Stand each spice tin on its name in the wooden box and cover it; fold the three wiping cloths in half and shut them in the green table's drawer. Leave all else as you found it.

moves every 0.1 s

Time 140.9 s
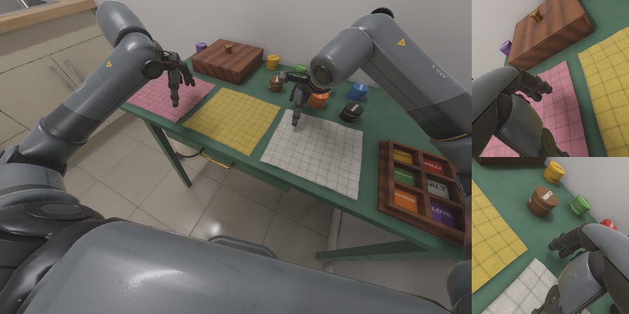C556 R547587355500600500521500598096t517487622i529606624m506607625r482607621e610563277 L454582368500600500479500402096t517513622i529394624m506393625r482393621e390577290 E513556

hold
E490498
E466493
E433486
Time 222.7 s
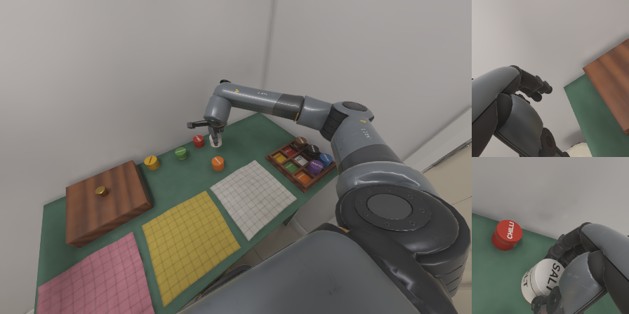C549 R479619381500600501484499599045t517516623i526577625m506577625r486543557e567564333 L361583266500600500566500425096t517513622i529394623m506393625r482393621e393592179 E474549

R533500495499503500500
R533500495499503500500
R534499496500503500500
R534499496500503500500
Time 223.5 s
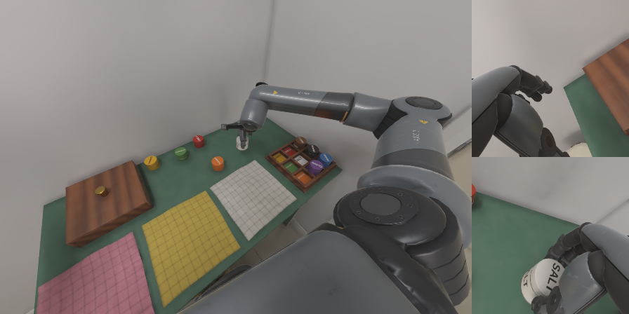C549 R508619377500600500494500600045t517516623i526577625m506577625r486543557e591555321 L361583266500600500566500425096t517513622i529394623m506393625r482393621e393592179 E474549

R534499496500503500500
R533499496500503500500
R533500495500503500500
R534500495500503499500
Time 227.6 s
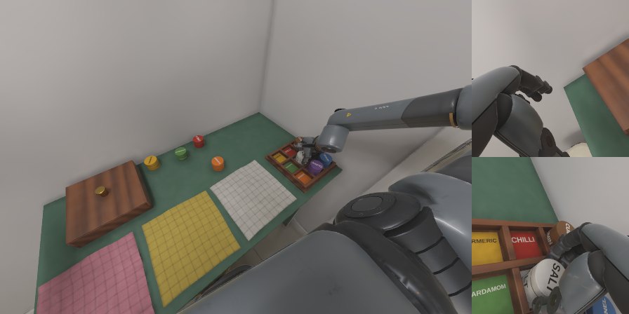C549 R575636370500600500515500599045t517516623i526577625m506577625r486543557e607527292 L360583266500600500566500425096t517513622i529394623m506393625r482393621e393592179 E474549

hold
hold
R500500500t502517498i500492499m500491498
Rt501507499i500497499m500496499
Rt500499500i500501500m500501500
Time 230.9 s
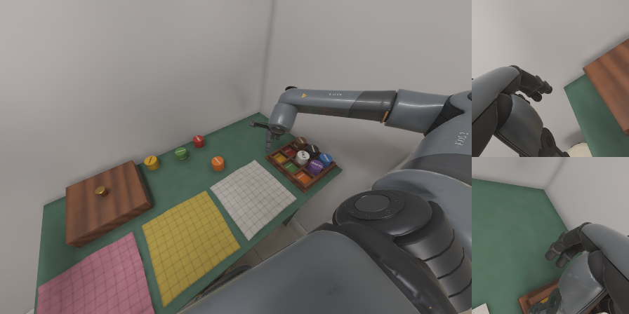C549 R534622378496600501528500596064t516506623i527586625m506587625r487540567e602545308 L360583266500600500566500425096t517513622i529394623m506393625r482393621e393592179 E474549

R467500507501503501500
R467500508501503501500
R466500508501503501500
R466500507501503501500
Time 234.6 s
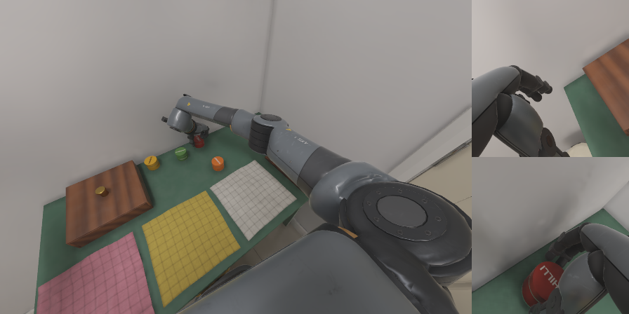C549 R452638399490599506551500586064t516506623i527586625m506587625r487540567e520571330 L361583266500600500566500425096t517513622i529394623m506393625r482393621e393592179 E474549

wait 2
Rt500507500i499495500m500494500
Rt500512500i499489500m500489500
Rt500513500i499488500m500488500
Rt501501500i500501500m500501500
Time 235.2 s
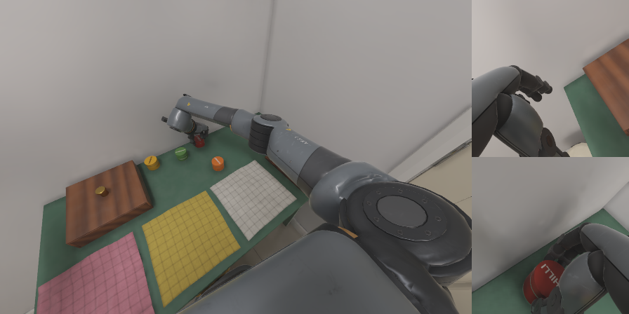C549 R452638399490599506551500586048t516514624i526578625m506578625r487540567e520571330 L361583266500600500566500425096t517513622i529394623m506393625r482393621e393592179 E474549

Rt501504500i500502500m500501499r500500499
Rt501513498i500498499m500497498r500500497
Rt501517498i500493499m500493498
Rr500500497
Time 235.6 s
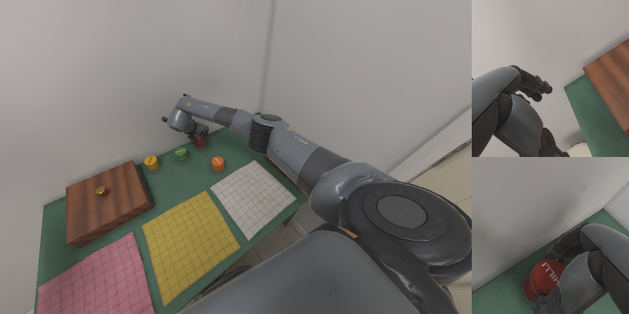C549 R452638399490599506551500586046t517517623i527579624m506580624r487541564e520571330 L361583266500600500566500425096t517513622i529394623m506393625r482393621e393592179 E474549

Rt501518497i499489499m500488498r500500497
hold
Rt501518497i499489499m500488498r500500497
Rr500500497
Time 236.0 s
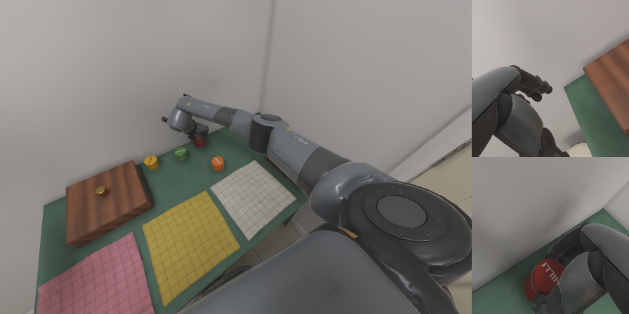C549 R452638399490599506551500586045t517517623i526578625m506579624r487541561e520571330 L361583266500600500566500425096t517513622i529394623m506393625r482393621e393592179 E474549

hold
R500497499r500501497
R501492498
R502485498
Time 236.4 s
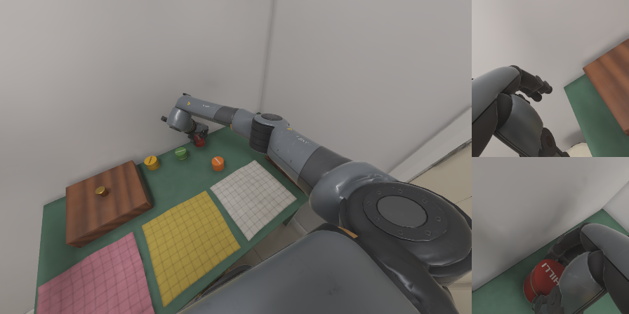C549 R452637399490599506551500586045t517517624i526578625m506578624r487541558e521571331 L361583266500600500566500425096t517513622i529394623m506393625r482393621e393592179 E474549

R503479497r500501499
R504473496
R505470495
R509472495
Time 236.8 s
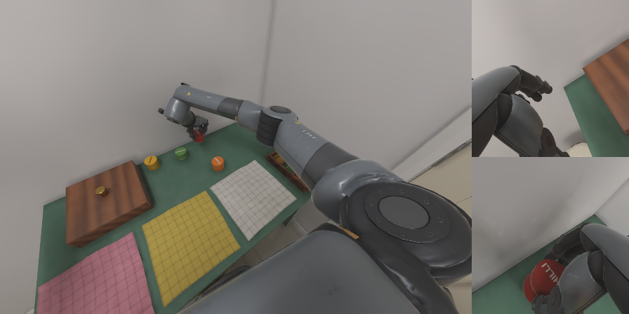C549 R453626397490599507551499586045t517517624i526578625m506578624r486542557e526567333 L361583266500600500566500425096t517513622i529394623m506393625r482393621e393592179 E474549

R516479495500499500500
R524488495500498500500
R531495495499497500500
R534499495499496500500
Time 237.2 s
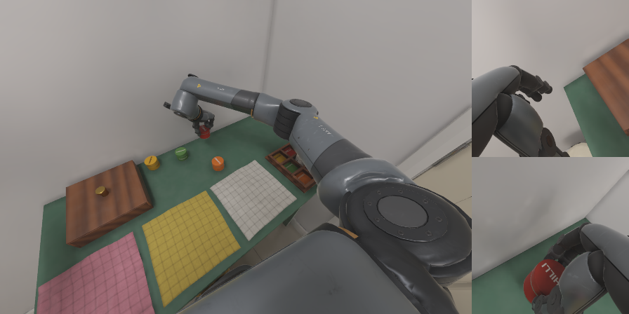C549 R463619395489599506549500587045t517517624i526578625m506578624r486542557e539564336 L361583266500600500566500425096t517513622i529394623m506393625r482393621e393592179 E474549

R535500496500496500500
R535500495500497500500
R534500495499497500500
R534500496499496500500
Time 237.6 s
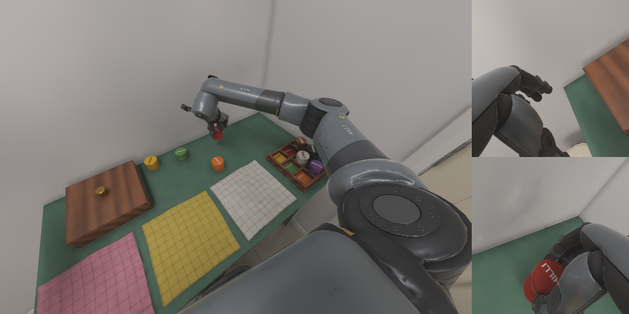C549 R478619393489599506544500590045t517517624i526578625m506578624r486542557e556563336 L361583266500600500566500425096t517513622i529394623m506393625r482393621e393592179 E474549

R535500496500496500500
R535500495500497500500
R534500496499497500500
R534499496499497500500
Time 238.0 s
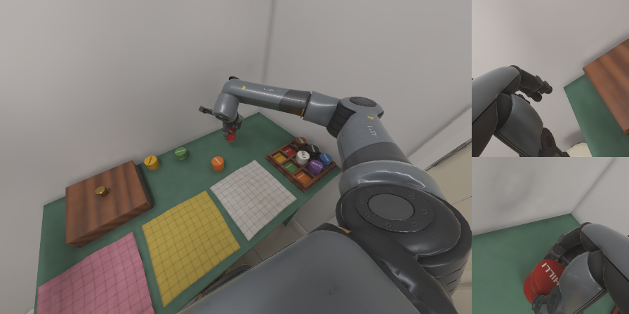C549 R494619391488599505539500592045t517517624i526578625m506578624r486542557e572560332 L360583266500600500566500425096t517513622i529394623m506393625r482393621e393592179 E474549

R534499496500497499500t502520496
R534500495500497500500
R535500495499496500500
R535500496499496500500
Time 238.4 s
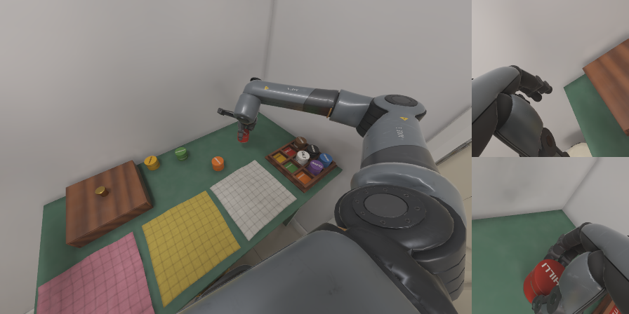C549 R509619389488599504534500594045t517517624i526578625m506578624r486542557e586555325 L360583266500600500566500425096t517513622i529394623m506393625r482393621e393592179 E474549

R534499496500497500500
R534499496500497500500
R534499496500497500500
R534500495500497500500
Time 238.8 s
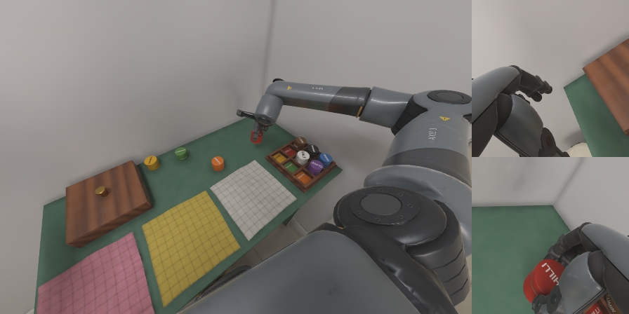C549 R524619388488599504529500596045t517517624i526578625m506578624r486542557e596549316 L360583266500600500566500425096t517513622i529394623m506393625r482393621e393592179 E474549

R535500495500497500500
R535500496499496500500
R535500496499496500500
R534499496500497500500
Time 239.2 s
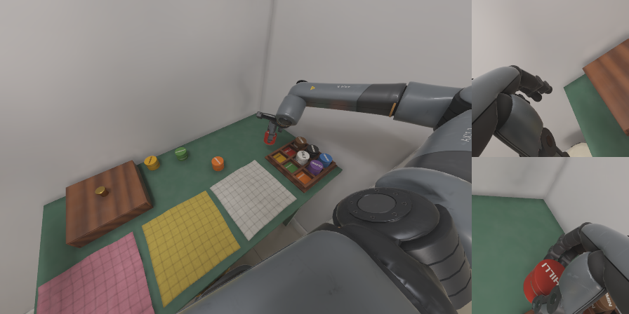C549 R540619386488599503524500597045t517517624i526578625m506578624r486542557e603540306 L360583266500600500566500425096t517513622i529394623m506393625r482393621e393592179 E474549

R534499496500497500500
R535500495500497500500
R535500495500497500500
R532502496500497500500
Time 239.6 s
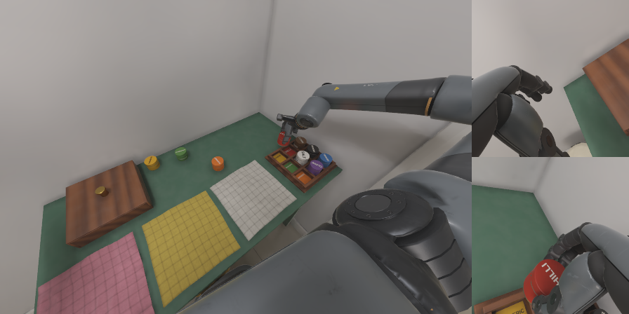C549 R555619384488599502519500598045t517517624i526578625m506578624r486542557e606532297 L360583266500600500566500425096t517513622i529394623m506393625r482393621e393592179 E474549

R528507498500497500500
R521512499
R512519500500499500500
R505520501
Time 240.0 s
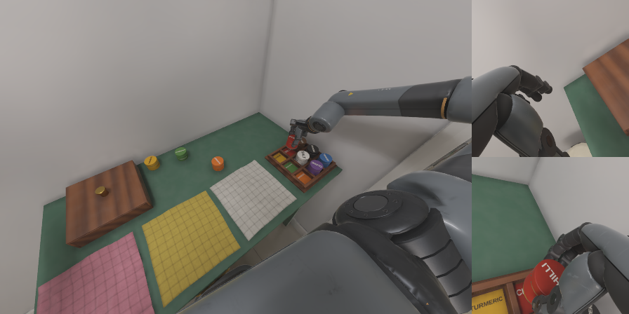C549 R564625383488599502516500599045t517517624i526578625m506578624r486542557e607530295 L360583266500600500566500425096t517513622i529394623m506393625r482393621e393592179 E474549

R503516501
R501510501
hold
hold
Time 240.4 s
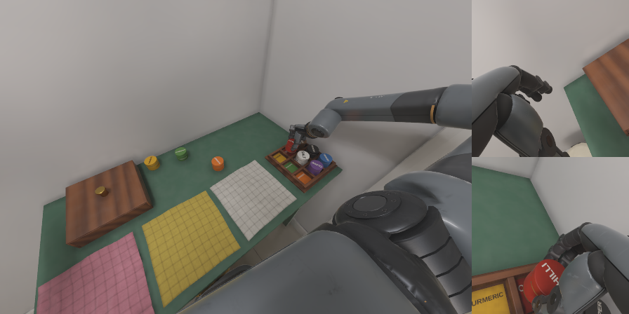C549 R565630384488599502516500599045t517517624i526578625m506578624r486542557e607533296 L360583266500600500566500425096t517513622i529394623m506393625r482393621e393592179 E474549

hold
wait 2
R499502500
R499504500
R499505499
